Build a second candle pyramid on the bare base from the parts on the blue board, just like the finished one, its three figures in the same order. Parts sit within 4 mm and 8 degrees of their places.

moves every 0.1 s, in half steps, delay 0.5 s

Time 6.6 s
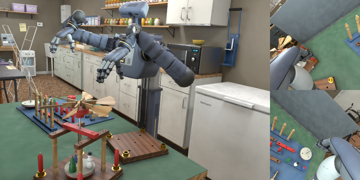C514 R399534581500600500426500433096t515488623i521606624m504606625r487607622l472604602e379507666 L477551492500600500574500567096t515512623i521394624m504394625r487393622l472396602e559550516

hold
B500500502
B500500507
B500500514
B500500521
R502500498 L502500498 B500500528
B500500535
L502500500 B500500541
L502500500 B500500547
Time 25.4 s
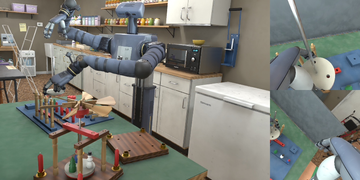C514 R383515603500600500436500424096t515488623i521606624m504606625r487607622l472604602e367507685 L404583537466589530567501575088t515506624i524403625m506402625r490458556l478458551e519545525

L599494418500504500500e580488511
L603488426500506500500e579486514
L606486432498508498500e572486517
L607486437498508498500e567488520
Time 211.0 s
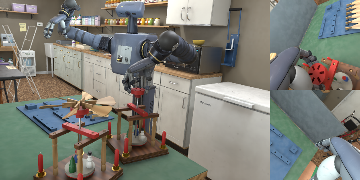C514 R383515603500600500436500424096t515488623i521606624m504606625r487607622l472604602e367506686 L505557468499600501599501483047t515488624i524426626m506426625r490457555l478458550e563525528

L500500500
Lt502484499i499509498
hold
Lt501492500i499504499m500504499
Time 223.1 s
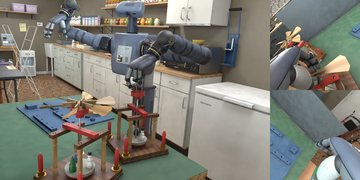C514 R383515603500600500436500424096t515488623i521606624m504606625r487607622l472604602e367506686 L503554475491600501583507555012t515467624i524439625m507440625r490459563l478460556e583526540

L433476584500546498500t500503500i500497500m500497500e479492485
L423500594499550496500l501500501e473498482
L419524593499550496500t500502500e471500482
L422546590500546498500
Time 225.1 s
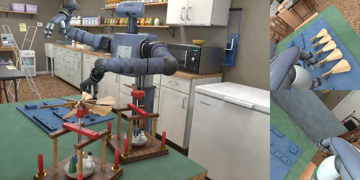C514 R383515603500600500436500424096t515488623i521606624m504606625r487607622l472604602e367506686 L446596541500600500571500429020t515471624i524436625m507436625r490459566l479460560e538541524

hold
L500512500
L500524500
L502530500
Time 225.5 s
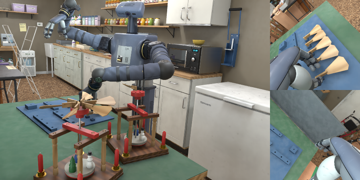C514 R383515603500600500436500424096t515488623i521606624m504606625r487607622l472604602e367506686 L445603542500600501569500428020t515471624i524436625m507436625r490459566l479460560e537544524

L502528500t500495500i500505500m500504500
L500516500t500494500m500505500
Li500506500
Lt500495500i500506500m500505500
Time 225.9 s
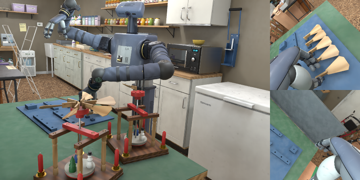C514 R383515603500600500436500424096t515488623i521606624m504606625r487607622l472604602e367506686 L445604542500600500569500428020t515471624i524436625m507436625r490459566l479460560e537545524

Lt500495500i500506500m500505500
Li500506500m500505500
Lt500495500i500505500m500505500
Lt500500499i499501499m500503500
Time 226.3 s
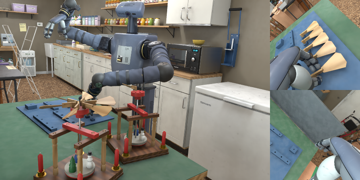C514 R383515603500600500436500424096t515488623i521606624m504606625r487607622l472604602e367506686 L445609542500600501569500428011t515466624i524440626m507440625r490459566l479460560e537547525

Lt500493498i498504498m499502499l500500499
Lt501487495i498506497m499504497r500500497l500500497
L500498500t502483494i498508497m499505496
L500488500m500506496r500500497
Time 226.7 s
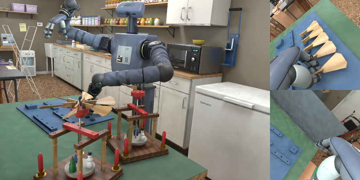C514 R383515603500600500436500424096t515488623i521606624m504606625r487607622l472604602e367506686 L445609542500600500569500428003t515463625i524446626m507445625r490459566l479460560e537547525

L500472500m500507497r500500497l501499498
L503452496500498502500t502486495l501499498
L506434491500492500500r500500497l501499498e515466495
L520414474500476500500r500500497l500500498e540450496
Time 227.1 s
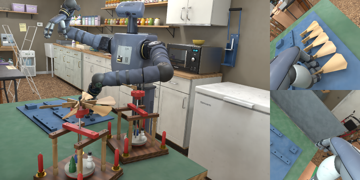C514 R383515603500600500436500424096t515488623i521606624m504606625r487607622l472604602e367506686 L445609542500600500569500428001t515462624i524447626m506445625r490459564l479460558e537547525

L534402456502460500500
L545402442502446500500r500499497l500500498
L551406433502438502500
L554412428502432502500
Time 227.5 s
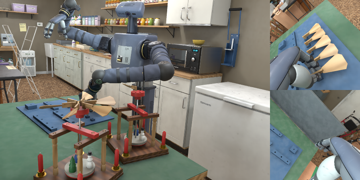C514 R383515603500600500436500424096t515488623i521606624m504606625r487607622l472604602e367506686 L445601541500600500570500429000t515461624i523447626m507445625r490459561l479460555e539542524

L557416424502426502500r499499499l500499498
L560420421504424503500
L560420421502424502500
L559418422502426502500e544470524
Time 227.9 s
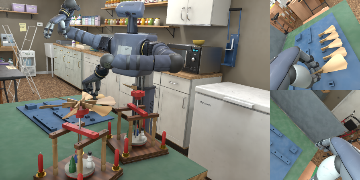C514 R383515603500600500436500424096t515488623i521606624m504606625r487607622l472604602e367506686 L453580531499600501590501457000t515461624i523447626m507445625r490459558l479459553e555532526

L557418424500426502500
L557422424500424502500
L559430422500424502500
L560444419498424502500
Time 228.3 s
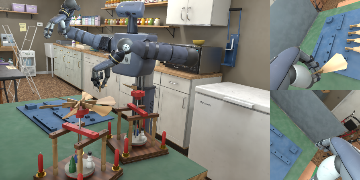C514 R383515603500600500436500424096t515488623i521606624m504606625r487607622l472604602e367506686 L466561513496600501599504512000t515461624i523447626m507446625r490458557l478458551e570526531

L560464421498422502500
L559486422498424500500
L555504424498428500500
L544528438498442500500
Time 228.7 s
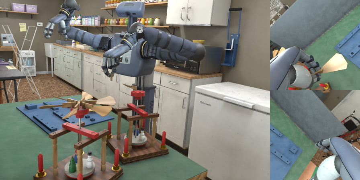C514 R383515603500600500436500424096t515488623i521606624m504606625r487607622l472604602e367506686 L479544496493600499577506564000t515461624i523447626m507446625r490458556l478458551e574521534

L532546454498458498500
L518550473498476498500e496506497
L506544489e502506500
L502526498500498500500e505502503
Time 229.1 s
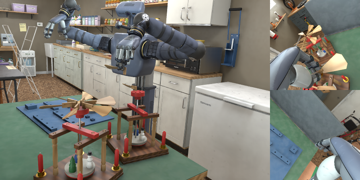C514 R383515603500600500436500424096t515488623i521606624m504606625r487607622l472604602e367506686 L492537478494600494529508595000t515461624i523447626m507446625r490458556l478458551e572520533

Le500502500
hold
hold
L498502502498496498500
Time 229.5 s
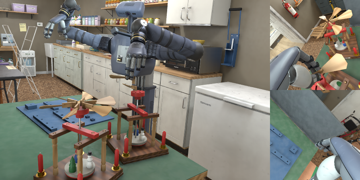C514 R383515603500600500436500424096t515488623i521606624m504606625r487607622l472604602e367506686 L498546469496600491502509600000t515461624i523447626m507446625r490458556l478458551e572521533

L498502502497494495500
L496502499497492495500
L498502500497492495500m499508496r500499499
L498506500
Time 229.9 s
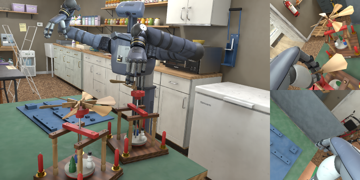C514 R383515603500600500436500424096t515488623i521606624m504606625r487607622l472604602e367506686 L498548469496600491502509600000t515461624i523447626m507446625r490458556l478458551e572522533

L500512500
L502512500
L502510500
L500508500
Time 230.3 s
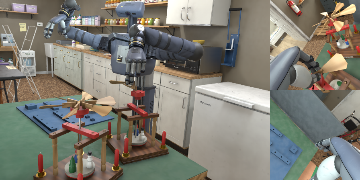C514 R383515603500600500436500424096t515488623i521606624m504606625r487607622l472604602e367506686 L498549469499599489497511599000t515461624i523447626m507446625r490458556l478458551e570521532

L500506500
L500502500
hold
hold
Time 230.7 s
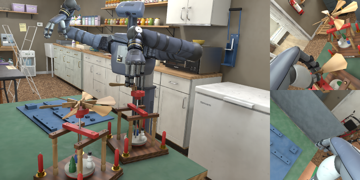C514 R383515603500600500436500424096t515488623i521606624m504606625r487607622l472604602e367506686 L498551469500599489496511599000t515461624i523447626m507446625r490457556l478458551e570522532

L500502500498500500500
L500506500496500501500
L502508500
L502506500498500502500
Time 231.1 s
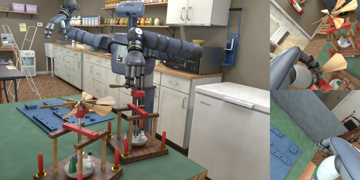C514 R383515603500600500436500424096t515488623i521606624m504606625r487607622l472604602e367506686 L498552469500599489496511599000t515461624i523447626m507446625r490457556l478458551e570522532

L502506500i499507498
L500508500
L500506500
hold
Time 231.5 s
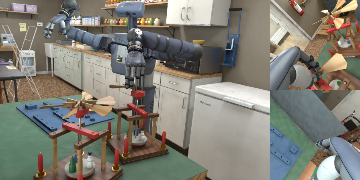C514 R383515603500600500436500424096t515488623i521606624m504606625r487607622l472604602e367506686 L498553469500599487496513599000t515461624i523447626m507446625r490457556l478458551e571523532

hold
hold
hold
L502502498
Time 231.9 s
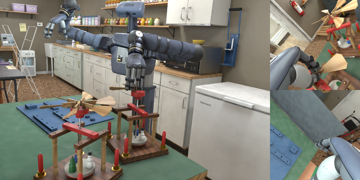C514 R383515603500600500436500424096t515488623i521606624m504606625r487607622l472604602e367506686 L498554469499599486496514599000t515461624i524447626m507446625r490457556l478458551e571523532

hold
L500502500
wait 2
L502498498507506506500
L502496498512514509500
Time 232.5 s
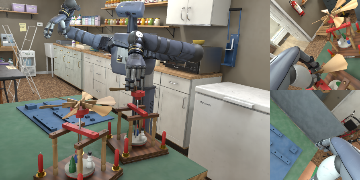C514 R383515603500600500436500424096t515488623i521606624m504606625r487607622l472604602e367506686 L498554469499599486496514599000t515461624i524447626m507446625r490457556l478458551e571523532

L505498503509530506500
L504498511504548503500
L507498516500560502500
L508500518500566502500
L511500517500568502500
L512498513500568500500
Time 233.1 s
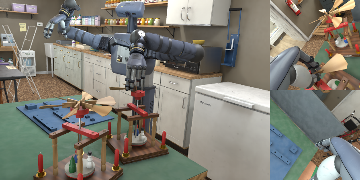C514 R383515603500600500436500424096t515488623i521606624m504606625r487607622l472604602e367506686 L498554469495600492504508600000t515461624i524447626m507446625r490457556l478458551e574524534

L512500511500564500500
L511500508500556502500
L509500506500542500500
L507498506500528500500
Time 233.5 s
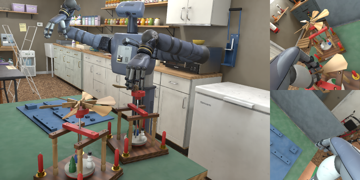C514 R383515603500600500436500424096t515488623i521606624m504606625r487607622l472604602e367506686 L500554473491600496548507588000t515461624i524447626m507446625r490457556l478458551e582526539

L504498503500514500500
hold
hold
Lt501490497i499505498m499505497
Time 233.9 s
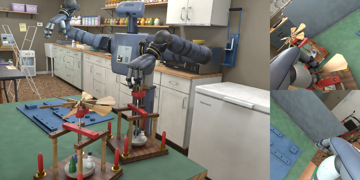C514 R383515603500600500436500424096t515488623i521606624m504606625r487607622l472604602e367506686 L502554475490600500581508558000t515461624i524447626m507446625r490457556l478458551e584526540

Lt500497499i500502499m500502499
Lt500501500i500499500m500499500
Lt500502500i500498500m500498500
Lt500503500i500496500m500497500
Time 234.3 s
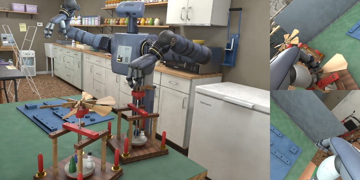C514 R383515603500600500436500424096t515488623i521606624m504606625r487607622l472604602e367506686 L503554475490600501586508550000t515461624i524447626m507446625r490457556l478458551e583526540

Lt500504500i500495500m500496500
Li499494500m500496500r500502504l500501504
Lt500502500r500501504l500501503
Lr500502507l501502506
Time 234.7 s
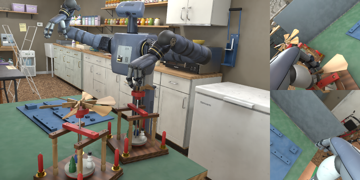C514 R383515603500600500436500424096t515488623i521606624m504606625r487607622l472604602e367506686 L503554475491600501586508550003t515464625i525445626m507444625r490457556l478458551e583526540

Ll500501503
L500498500i500500499r500500504
L502482500r500500502l500500502
L502462500m500499500r500500502e495488497
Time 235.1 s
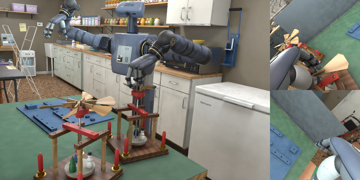C514 R383515603500600500436500424096t515488623i521606624m504606625r487607622l472604602e367506686 L503554475491600501586508550012t515467625i524440626m506440625r490459559l478459553e583526540

L498448508500504500500e489482494
L488442520500512500500t500502500i500499500m500498500r500500502l501500502
L468446546500524498500
L445460568500536498500t500503500i500498500m500498500
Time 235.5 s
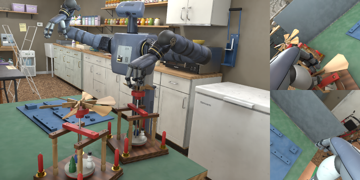C514 R383515603500600500436500424096t515488623i521606624m504606625r487607622l472604602e367506686 L503552475491600501586508550013t515467625i523439625m506440625r490459564l478460557e583526540

L429484583500544498500
L422506592498548498500i500498500m500498500
L422530592498546498500
L425550586500542498500e473500484
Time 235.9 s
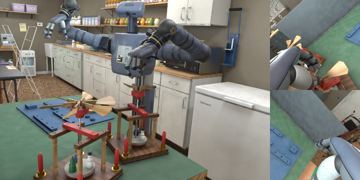C514 R383515603500600500436500424096t515488623i521606624m504606625r487607622l472604602e367506686 L500541481491600502591507542015t515469625i524438625m506438625r490459566l479461559e581523538

L428564579500540498500
L429570575498538498500
L429574577498536498500
L429572577498538500500
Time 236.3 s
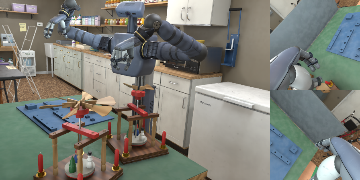C514 R383515603500600500436500424096t515488623i521606624m504606625r487607622l472604602e367506686 L484541500494600503600506508019t515470625i524436625m507436625r490459566l479461559e575523534

L427568577498538500500
L427568575498538500500e428518475
L430572573498538500500e425516478
L432576572496538499500
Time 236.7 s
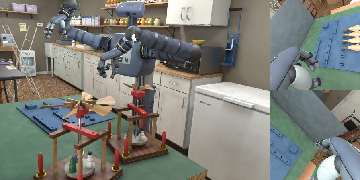C514 R383515603500600500436500424096t515488623i521606624m504606625r487607622l472604602e367506686 L468556518498600503598503479019t515470624i524436625m507436625r490459566l479461559e566524530

L435582568496536499500
L438588563498532500500
L451590551500524502500
L466586538500518502500
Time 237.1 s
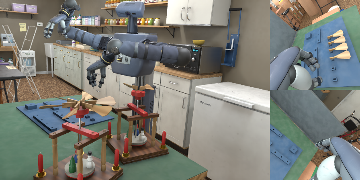C514 R383515603500600500436500424096t515488623i521606624m504606625r487607622l472604602e367506686 L452572534499600502587502451019t515470624i524436625m507436625r490459566l479461559e550529524

L483570521e473526504
L494548507e489516504
L500524500498500502500
hold
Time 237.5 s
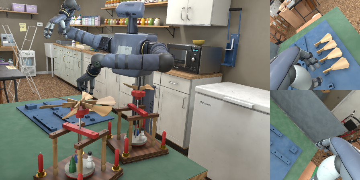C514 R383515603500600500436500424096t515488623i521606624m504606625r487607622l472604602e367506685 L439591548500600501573500431019t515470624i524436625m507436625r490459566l479461559e532538523

hold
hold
hold
hold
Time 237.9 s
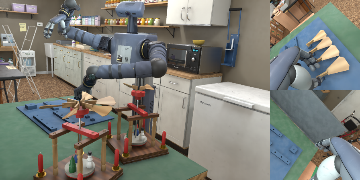C514 R383515603500600500436500424096t515488623i521606624m504606625r487607622l472604602e367506686 L436603551500600500570500428019t515470624i524436625m507436625r490459566l479461559e528543524

L500498500
L500496500
L500498500
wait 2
L500514500
L500526500
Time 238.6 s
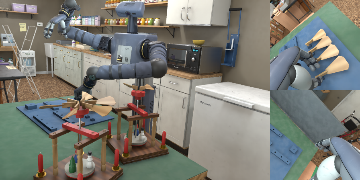C514 R383515603500600500436500424096t515488623i521606624m504606625r487607622l472604602e367506686 L436602551500600499570500428019t515470624i524436625m507436625r490459566l479461559e529542524

L502530500
L502526500t500495500i500503500m500504500
L500516502t500494500m500505500
Li500504500
Lt500495500i500504500m500505500
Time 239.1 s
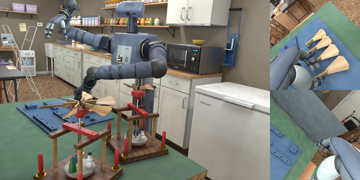C514 R383515603500600500436500424096t515488623i521606624m504606625r487607622l472604602e367506686 L436604551500600500570500428019t515470624i524436625m507436625r490459566l479461559e528544524

Lt500495500i500504500m500505500
Lt500495500i500504500m500505500
Lt500495500i500504500m500505500
Lt500500499i500504501m499500500
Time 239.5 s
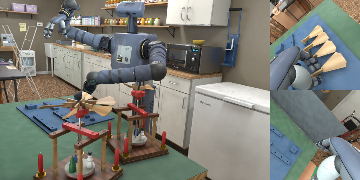C514 R383515603500600500436500424096t515488623i521606624m504606625r487607622l472604602e367506686 L436609551500600500570500428012t515466625i524439625m507439625r490459566l479461559e528546525

Lt500498499i500501500m500501499
Lt501491497i499502499m500504498r500500499
Lt502485495i499503497m500507497r500500497l500500497
Lt502483494i499506497m499508496
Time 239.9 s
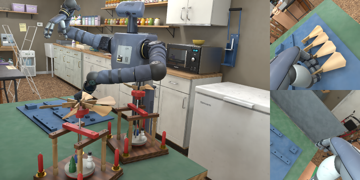C514 R383515603500600500436500424096t515488623i521606624m504606625r487607622l472604602e367506686 L436609551500600499570500428003t515462625i524443625m507444626r490459566l479461559e528546525

L500498500r500500497
L502488500r500500497l501499498
L502474500l501499498
L503456496r500500497l501499498
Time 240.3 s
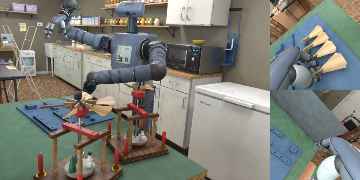C514 R383515603500600500436500424096t515488623i521606624m504606625r487607622l472604602e367506686 L436609551500600499570500428001t515461624i524444626m507444625r490459566l479461559e528546525

L506438491502494500500r500500497l500500498e514464493
L519420475502480498500
L533408458502466498500r500499497l500500498
L545408442502454500500
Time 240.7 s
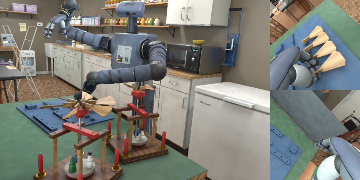C514 R383515603500600500436500424096t515488623i521606624m504606625r487607622l472604602e367506686 L436607551500600499570500428000t515460624i524444625m506445625r490459562l479460556e529545524

L553414431504446501500
L558420426504440501500t501485495i498507498r500499498l500499499
L561424425504438501500
L561428421504436501500e577464524
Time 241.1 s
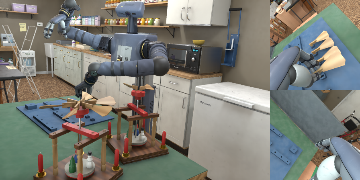C514 R383515603500600500436500424096t515488623i521606624m504606625r487607622l472604602e367506686 L439592547500600500577500436000t515460624i524444625m506445625r490459559l479460553e536536523

L562432419502434500500
L563432421502434502500
L563430423504434503500
L563426425502434502500
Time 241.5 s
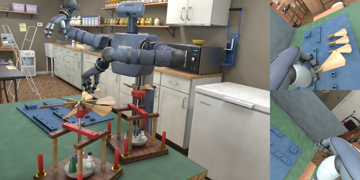C514 R383515603500600500436500423096t515488623i521606624m504606625r487607622l472604602e367506686 L451573531498600503596502474000t515460624i524444625m506445625r490458557l478459552e556528526

L563424425502434502500
L563428423502432502500
L563436421500430502500
L566452418500428502500e507484506
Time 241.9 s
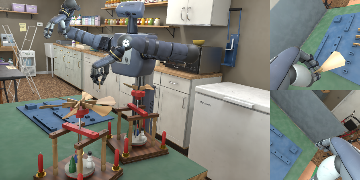C514 R383515603500600500436500424096t515488623i521606624m504606625r487607622l472604602e367506686 L465558514495600503597504524000t515459624i523444625m506445625r490458556l478459551e570523532

L567470416500426502500e502484502
L564490417498426502500
L559510422498432500500
L546532436498446500500
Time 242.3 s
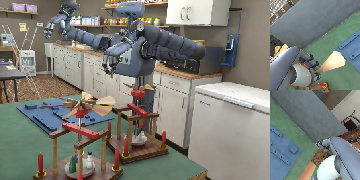C514 R383515603500600500436500424096t515488623i521606624m504606625r487607622l472604602e367506686 L479542497491600501572506569000t515459624i523444625m506445625r490458556l478459551e575520535

L530548453498462500500
L516550475498480498500
L504542491498492498500
L500524498
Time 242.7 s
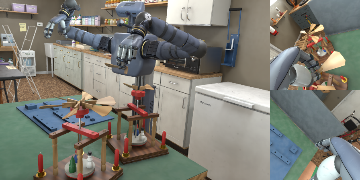C514 R383515603500600500436500424096t515488623i521606624m504606625r487607622l472604602e367506686 L494536478489599495525507597000t515459624i523444625m506445625r490458556l478459551e575518535

L500508502500500500500
hold
hold
L498502502497502495500
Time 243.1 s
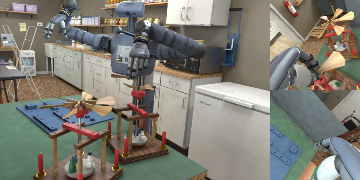C514 R383515603500600500436500424096t515488623i521606624m504606625r487607622l472604602e367506686 L500546469491599492500508600000t515459624i523444625m506445625r490458556l478459551e574521534

L495504503495504493500
L495510503497504493500
L498512502
L500512500
